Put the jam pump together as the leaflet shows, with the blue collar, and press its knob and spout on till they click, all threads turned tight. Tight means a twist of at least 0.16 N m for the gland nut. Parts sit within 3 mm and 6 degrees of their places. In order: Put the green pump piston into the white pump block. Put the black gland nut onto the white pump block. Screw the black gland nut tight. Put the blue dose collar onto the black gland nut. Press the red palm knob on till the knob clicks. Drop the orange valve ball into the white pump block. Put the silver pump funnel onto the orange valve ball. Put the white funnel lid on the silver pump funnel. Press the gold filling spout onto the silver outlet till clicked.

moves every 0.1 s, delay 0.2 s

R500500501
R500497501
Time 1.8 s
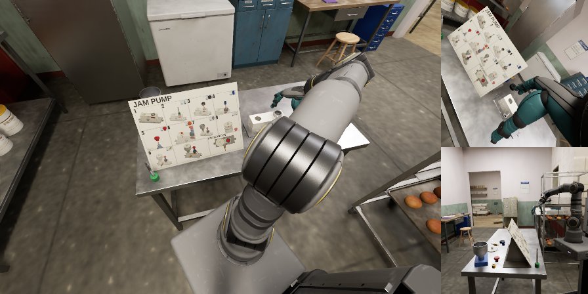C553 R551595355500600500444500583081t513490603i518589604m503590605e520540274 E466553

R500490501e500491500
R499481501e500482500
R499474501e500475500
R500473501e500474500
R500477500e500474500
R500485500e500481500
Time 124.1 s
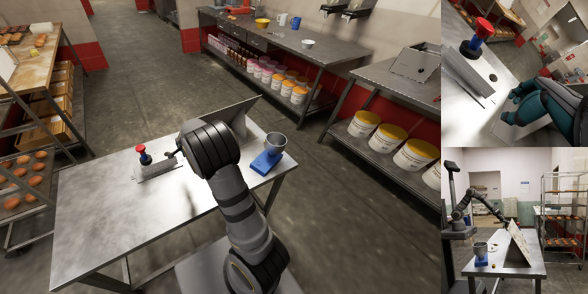C546 R460649383499600508455492589028t513519605i520560606m505559606e496556302 E472546

R565495473505516499500
R565494479506517499500
R565494487506519500500
R565494500507520500500
R565493512507522500500
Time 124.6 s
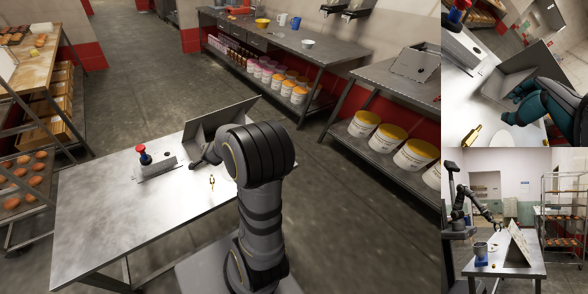C546 R488646372502599516477484596028t512519605i520560606m505559606e513547291 E472546

R565493517508522500500
R566492517508522500500
R567492512508521500500
R567492509507521500500
R567492510507520500500
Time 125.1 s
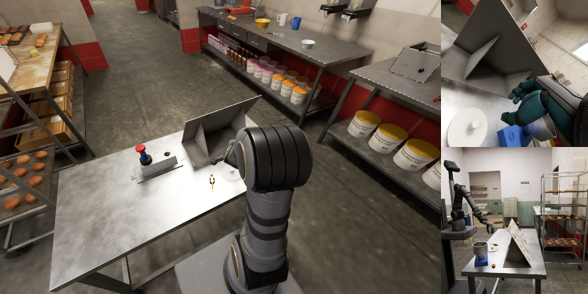C546 R516643377508596526509473596028t512519605i520560606m505559606e518545288 E472546

R565493514507519500500
R563494521507518499500
R559494527506516499500e511509525
R553495530505515500500
R544497528504512500500
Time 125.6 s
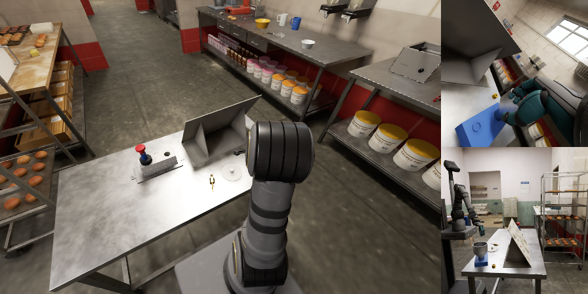C546 R545639383516593533536464586028t512519605i520560606m505559606e521546292 E472546

R528503520503508500500
R513508511502505500500
R504508505
R500505502
hold
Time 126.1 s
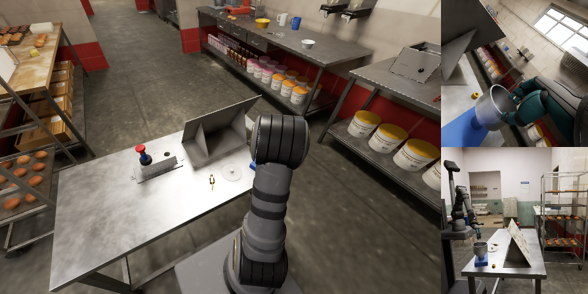C546 R560640392521592534548460578028t512519605i520560606m505559606e525551302 E472546

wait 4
R499500501
hold
hold
hold
R500507500500499499500t500504500i500496500m500497500
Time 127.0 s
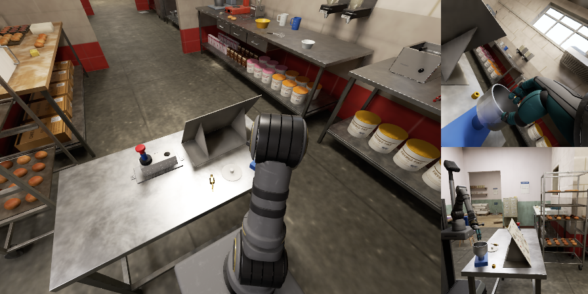C546 R560641393521592534548460578028t512519605i520560606m505559606e525552303 E472546

R500514500t501505499i500498499m500498499
R500521500t501511498i499495499m500495498
R500522501t500503500i500498500m500498500
R500519501t500507498i499496499m500496499
R500515500t499496501i500500501m501501501
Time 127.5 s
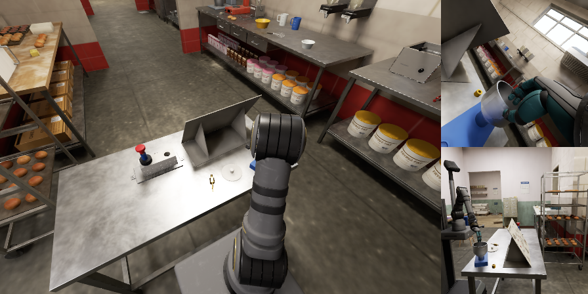C546 R560646393521591535547459578017t513526604i520556605m505555604e525553306 E472546

R499509500t500496501
Rm500502501
hold
hold
Rt500504500i500496500m500497500
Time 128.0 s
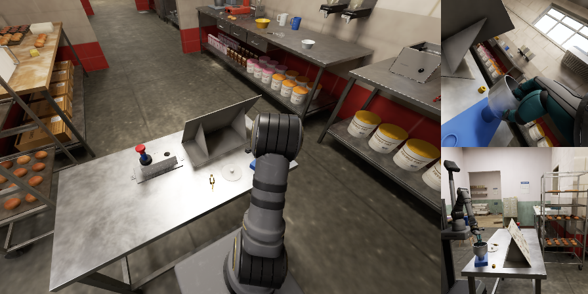C546 R559651393521591535547459578020t513523605i520555606m505556605e526556310 E472546

Rt500506500i500493500m500495500
Rt500506500m500495500
Rt500505500i500493500m500495500
Rt500505500i500493500m500495500
Rt500505500i500493499m500495500
R500499500t500502500i500498499m500494500
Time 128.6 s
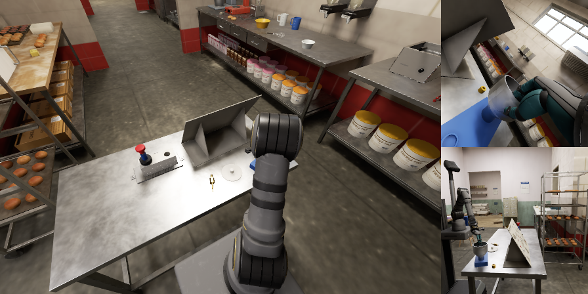C546 R559651393521591535547459578006t513530605i520548606m505550606e526556310 E472546

R500494500t500501499m500494500
R500487501t501510497i499494498m500497498
R500482501t502518494i498490497m500495496
R500479500t502523490i497487495m499493494
R500475500t503521491i496488495
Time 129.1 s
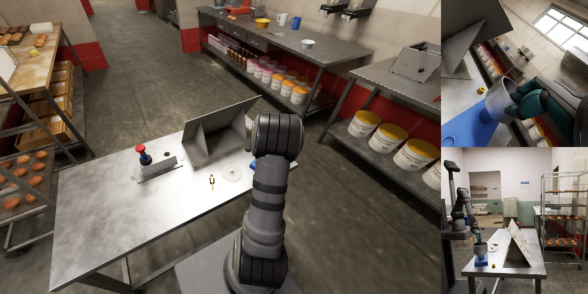C546 R560649393521591535547459578000t513532605i521544606m505544606e526555309 E472546

R498469499t504521491m499490494
R490461497501497499500m499488493
R480457494501495499500m499489494
R465459490501492500500
R453465487500490500500
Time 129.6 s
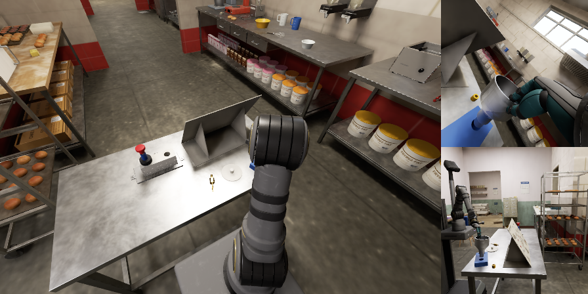C546 R558636392521591535546459579000t510534604i520542605m505546605e524550301 E472546

R444470484500488500500
R441473483500488500500t506521491m499489494
R439477482500488500500
R438482482500488500500
R437488481500488500500
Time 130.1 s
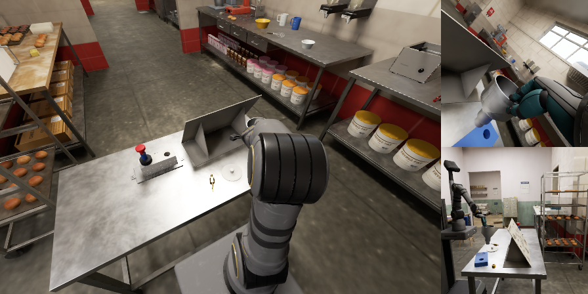C546 R536621386515591538533459585000t511534604i520542605m506546605e521544283 E472546

R437493480500489500500
R437499479500489500500t507521491
R438503478499490500500
R438507479500490500500
R438510480500490500500
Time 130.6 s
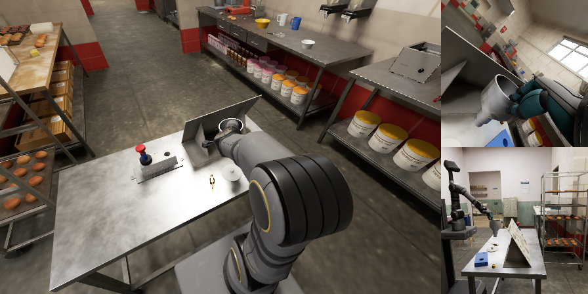C546 R508618377509591541518458589000t511533604i520542605m506546605e521543272 E472546

R438513481500489500500
R438513481500489500500
R437513483500488500500
R436512489500487501500
R436510499500486501500t508521491m498488493
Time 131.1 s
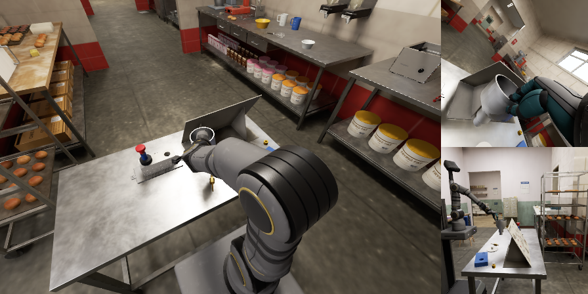C546 R481623368503591541503459591000t511533604i520542605m506546605e518543274 E472546

R437508509500484501500
R440505521500483500500
R445502530500483500500m503493496
R453500533500485500500
R462499532501488501500
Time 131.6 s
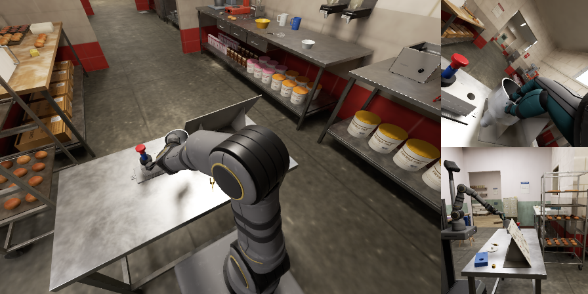C546 R453627370494591540483460590000t513532605i520543606m501542604e510546285 E472546

R473501526501492501500t505522491i496487495
R482503519
R491504512
R496504506
R499502503t504522490i500488495
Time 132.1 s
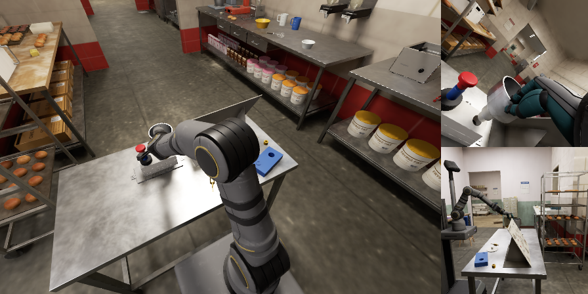C546 R438628381488592538471460587000t513533605i517543606m504543604e503551297 E472546

hold
hold
hold
hold
hold
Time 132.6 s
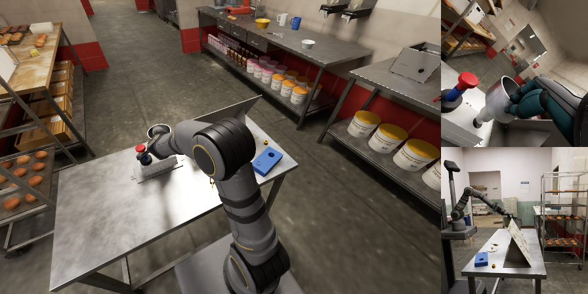C546 R437630382488591539471459587000t513533605i519543606m504543604e501553299 E472546

R502499500
Rt503522490
hold
hold
R501499502498499500500
